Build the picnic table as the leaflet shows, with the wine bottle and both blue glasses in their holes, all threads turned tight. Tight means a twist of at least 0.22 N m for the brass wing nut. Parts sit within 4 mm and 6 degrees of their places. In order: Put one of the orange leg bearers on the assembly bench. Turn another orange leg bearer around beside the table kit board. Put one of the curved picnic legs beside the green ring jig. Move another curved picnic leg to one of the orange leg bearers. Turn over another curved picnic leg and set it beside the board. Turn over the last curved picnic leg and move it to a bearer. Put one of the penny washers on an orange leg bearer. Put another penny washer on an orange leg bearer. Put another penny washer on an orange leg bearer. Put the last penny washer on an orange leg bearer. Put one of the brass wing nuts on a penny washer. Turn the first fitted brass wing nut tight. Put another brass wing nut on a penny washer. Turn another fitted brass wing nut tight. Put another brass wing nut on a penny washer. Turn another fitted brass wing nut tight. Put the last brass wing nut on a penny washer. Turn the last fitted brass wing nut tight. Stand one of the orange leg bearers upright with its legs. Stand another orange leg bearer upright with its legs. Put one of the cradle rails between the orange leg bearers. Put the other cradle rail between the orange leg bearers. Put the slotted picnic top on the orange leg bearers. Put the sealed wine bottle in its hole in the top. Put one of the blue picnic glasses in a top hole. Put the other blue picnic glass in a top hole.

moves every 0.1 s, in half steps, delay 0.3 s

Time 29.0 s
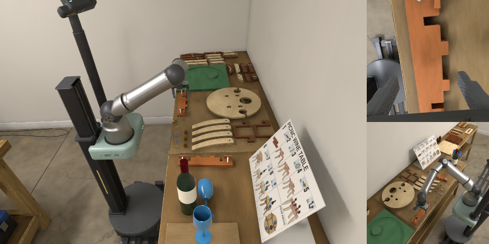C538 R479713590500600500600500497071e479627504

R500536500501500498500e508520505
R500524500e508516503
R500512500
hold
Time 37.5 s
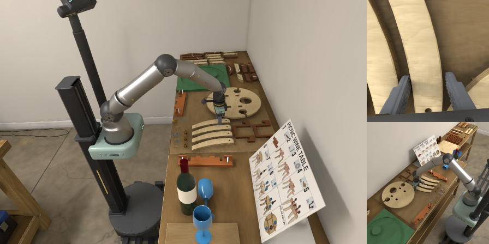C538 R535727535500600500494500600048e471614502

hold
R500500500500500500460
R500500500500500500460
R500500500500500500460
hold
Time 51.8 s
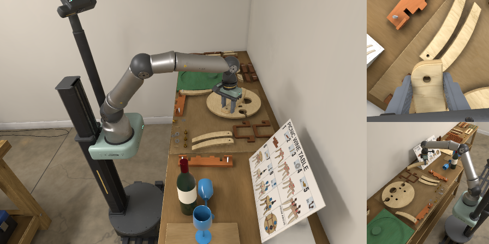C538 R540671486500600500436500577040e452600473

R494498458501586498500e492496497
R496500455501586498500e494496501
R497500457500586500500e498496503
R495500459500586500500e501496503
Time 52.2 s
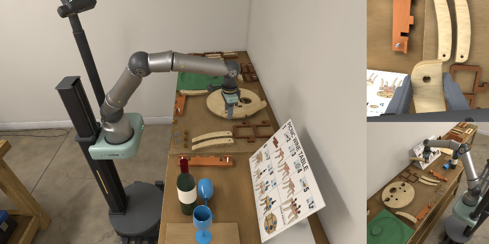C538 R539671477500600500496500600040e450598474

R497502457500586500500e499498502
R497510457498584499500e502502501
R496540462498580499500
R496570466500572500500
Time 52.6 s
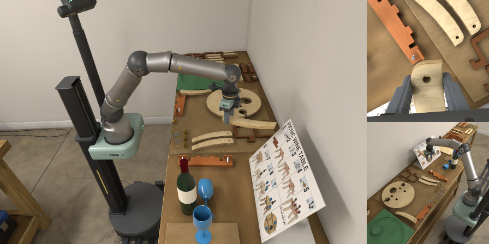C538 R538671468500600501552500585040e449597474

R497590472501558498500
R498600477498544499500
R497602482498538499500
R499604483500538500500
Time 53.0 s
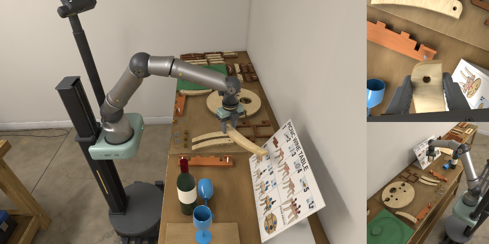C538 R537682459500600500594500535040e451599474

R499602480500538500500
R497594482498534499500
R499558490498520499500
hold
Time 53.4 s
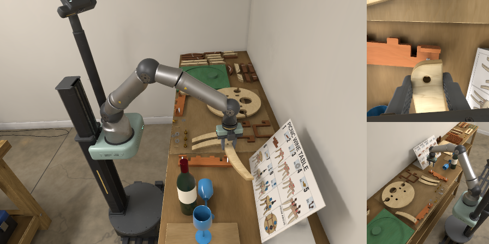C538 R537705455500600500600500505040e457605472

hold
R500498500500500500500
hold
R500502500e500502493
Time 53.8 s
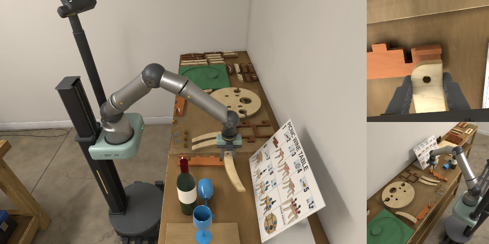C538 R537716453500600500600500492040e462610471

R502504501498500499500
R501504498
R500504500
R500506500
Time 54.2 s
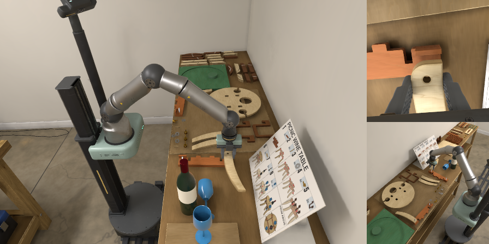C538 R537716453500600500600500492040e462610471

R500508500
R500510500
R501510498
R501510498
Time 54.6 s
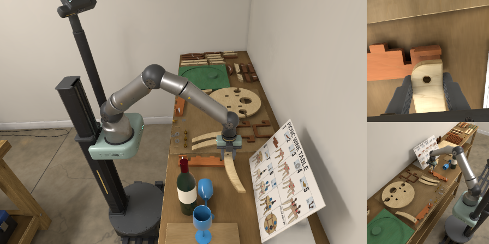C538 R537718453501600500600499492040e462611470

R499508497
R498510499
R500510500
R500510500
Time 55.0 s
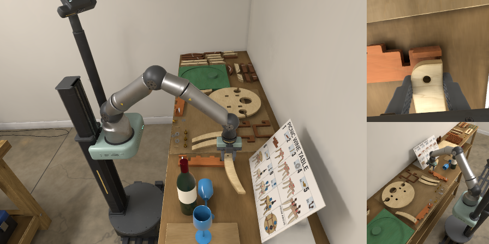C538 R537720453501600500600499492040e463612470

R500508500
R500508500
R500510500
R500510500
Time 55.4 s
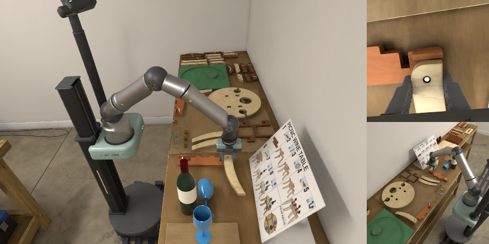C538 R537722453501600500600499492040e464613470

R500510500
R500510500
R500508500
R500504500503498499500
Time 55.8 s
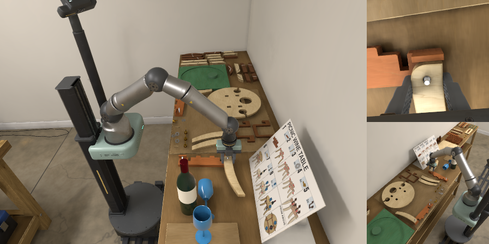C538 R537724453501600500600499492040e464614470

R500500500506498499500
R500500500506498499500
R501498503506498499500
R500498500504498500500
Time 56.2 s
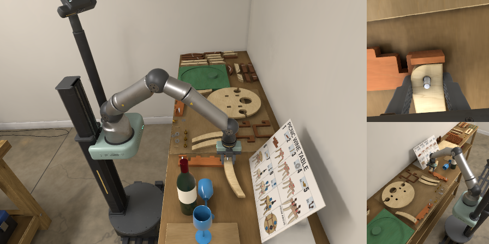C538 R537726453501600501600499492040e465615469

hold
R500500500
hold
R500500500500500500512
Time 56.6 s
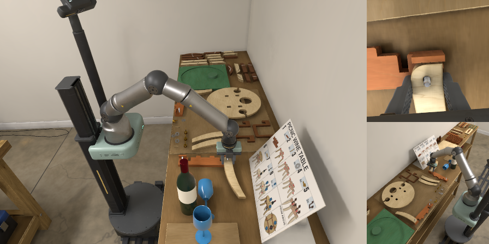C538 R537726453501600505600499494040e464615466

R500500500
hold
hold
hold
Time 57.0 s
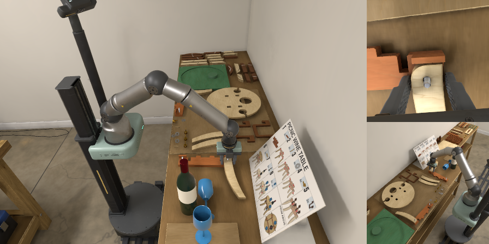C538 R537726453501600505600499494048e464616466

hold
R499460497
R500422500500504500500
R501430524500522500500
R504464553499544502500
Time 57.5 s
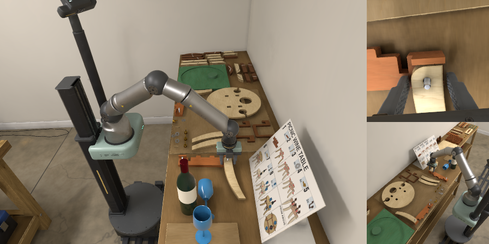C538 R537725453501600505600500494052e464615466

R507488581498564503500
R508500598498578503500e511484569
R508508605498584503500e511490571
R507510604498586503500
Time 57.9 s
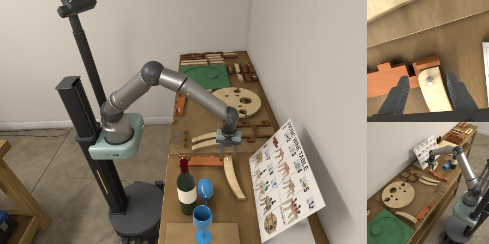C538 R538713460501600504596500470052e461608473

R507508607499586502500
R507506607499586502500
R507508604498586503500e509508596
R507508600498580503500e508516610
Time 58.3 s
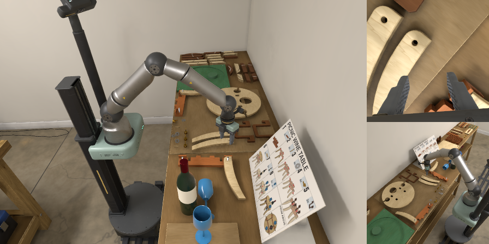C538 R539714484501600502559501419052e463606489

R505504563499548502500e502512575
Re500504526
R502500497500502500500
hold
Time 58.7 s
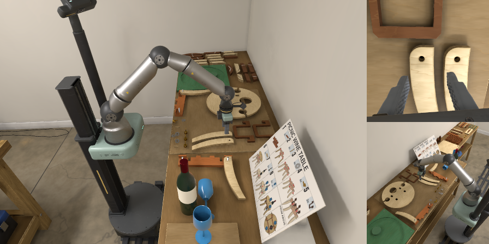C538 R540716504500600500507500400052e465607510

hold
R497524501500500500497
R496546502e514520519
R497548501e515524529
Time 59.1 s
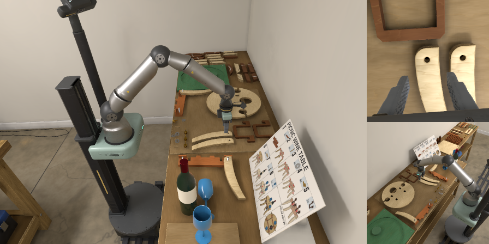C538 R541716506500600500500500400052e465608514

R500534500498498499500e512522526
R501524498e508516517
R500518500e506512513
hold
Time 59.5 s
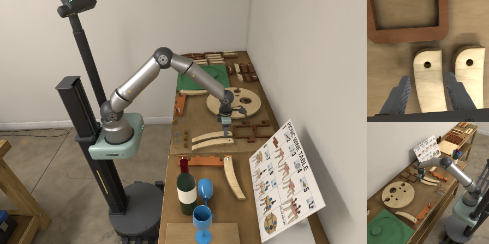C538 R540724506500600500500500400049e468612517

hold
hold
hold
R500500500500500500493
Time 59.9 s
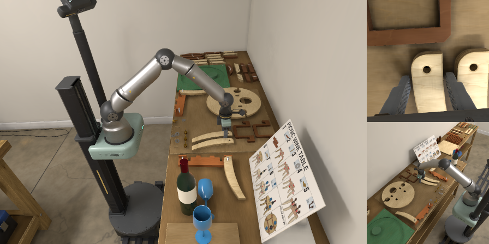C538 R540727506500600500500500400049e469614520

hold
R500500500500500500493
hold
R500500500500500500493
hold
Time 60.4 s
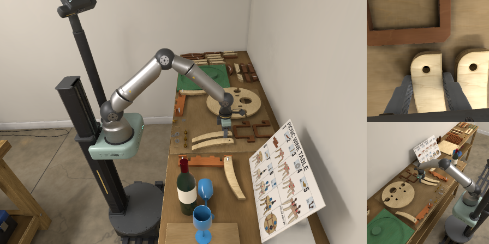C538 R540727506500600500501500400042e469614520

hold
hold
R500466500e487488513
R498432496501498498500e471468515
R487426480503492485500
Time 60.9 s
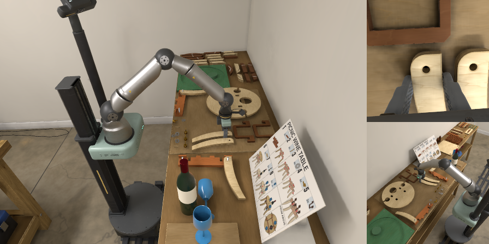C538 R540727506500600500501500400040e469614520

R476438456502484471500
R467434441504478460500
R466430438505476456500
R469436442505478458500
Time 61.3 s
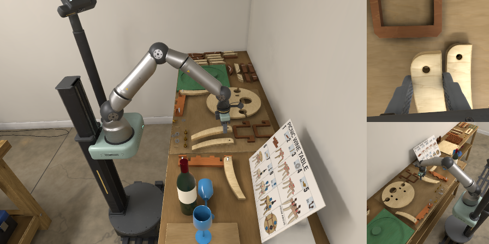C538 R539715503509600501505501400040e463607521

R471444448507478464500
R475450450507480467500
R476456452508482469500e438478429
R477458454509480470500e448486440
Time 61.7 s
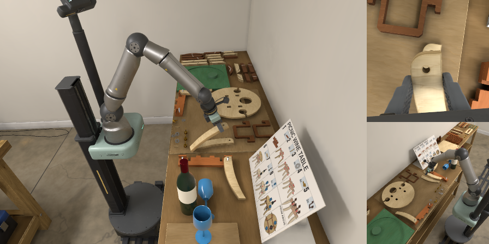C538 R532700490539591509522500403040e444589504

R475458453511480469500e456490450
R473454442516478460500e465494451
R468448432521472452500
R465446421527470446500
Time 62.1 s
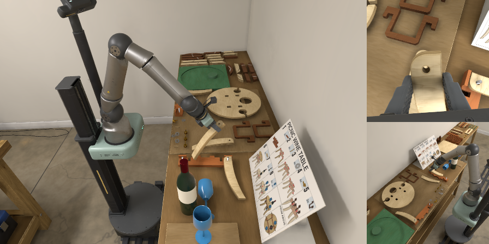C538 R526690480558579522536500407040e430583488

R463454417531470444500
R464472420535476442500
R464496427540484442500
R472520444537490446500
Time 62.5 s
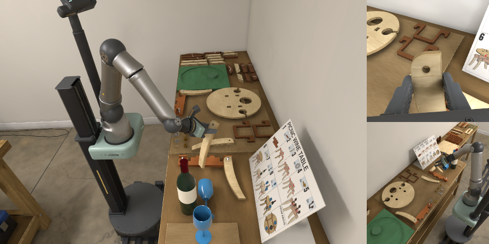C538 R519679464574547547554499416040e425584475

R483538463534496455500
R493538486525500469500
R499530497515500481500
R501518503506500490500
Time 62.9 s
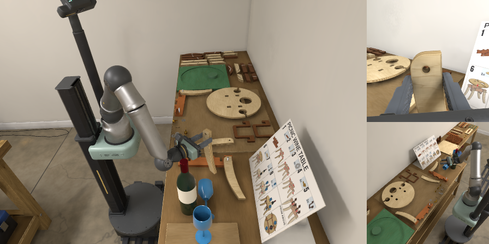C538 R512680450579499561561496421040e432600449

hold
hold
hold
R488504490499498502500
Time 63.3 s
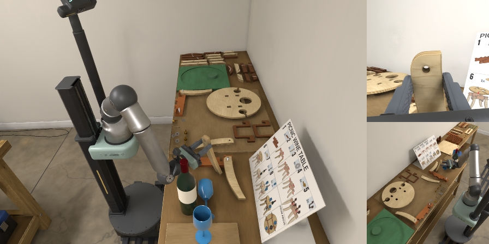C538 R512685449578482560561496420040e436613437

R472506480498498503500
R462512471496500507504
R455516466495500508500
R446526458494500510500
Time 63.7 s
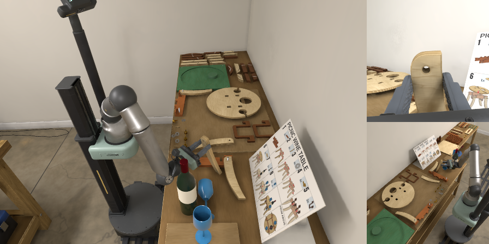C538 R510685447577483561561496421040e436613437

R439536451492500512500
R435546449490500512500
R437556450489500514500
R443568456488500516500
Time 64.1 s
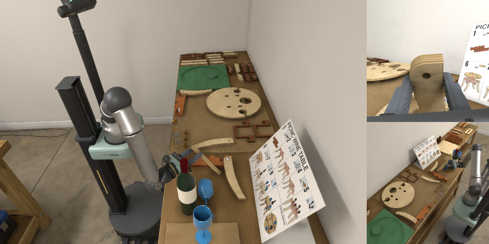C538 R499690439578491561561497421041e431613434

R449574460485500519500
R462572471482500524500
R474564481479500529500
R484554488475500531500
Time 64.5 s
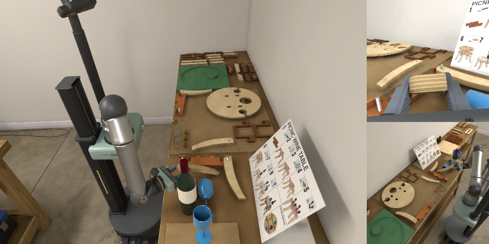C538 R486703429579504561562496421041e427618429

R489544491475500531500
R493538496478500531500
R497536498478500531500
R498534499475498531500
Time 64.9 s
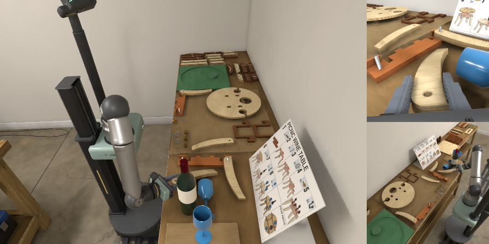C538 R481717424575531558562496422041e429618429

R498530499477500528500
R498518499486500517500
hold
hold
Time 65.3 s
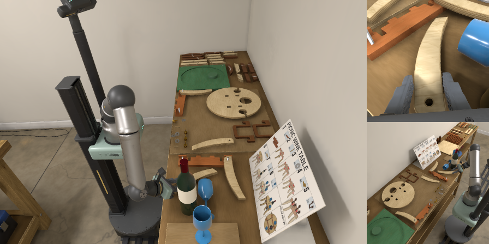C538 R480724424565557551563497423040e434613436

R500500500
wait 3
R500500500500500500510
hold
hold
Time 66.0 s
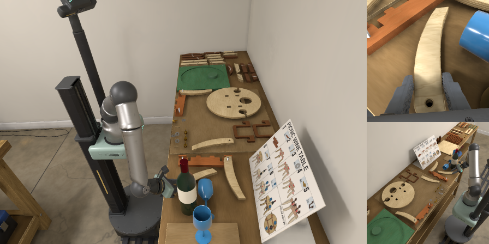C538 R480726424562562548563497423040e436611439

hold
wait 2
R500476500
R500452500
R499432502492494497500
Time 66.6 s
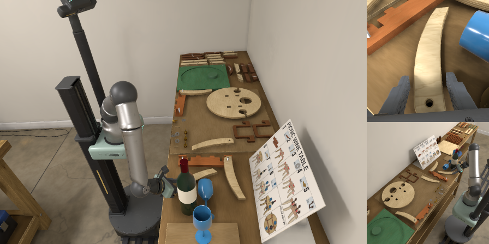C538 R480726424562562548563497423050e436611439

R499420502486486496500
R500406500480482494500
R501398498478482493500
R500392500477480492500
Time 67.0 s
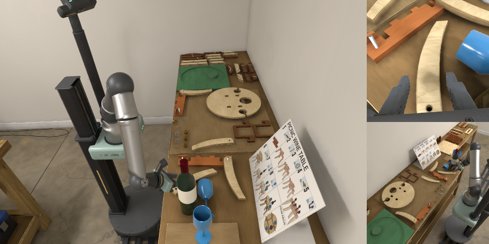C538 R480714424561563548566493425050e434604445

R500396500474474493500
R500416500462460490500
R500440500449446486500
R499470502443436485500
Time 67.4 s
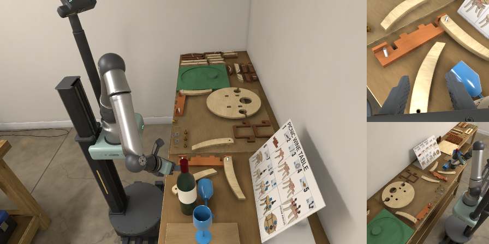C538 R480694424558567546574479436050e426591458

R500494500445432486500
R499504497447430487500
R498504499450428489500
R497504501452426493500
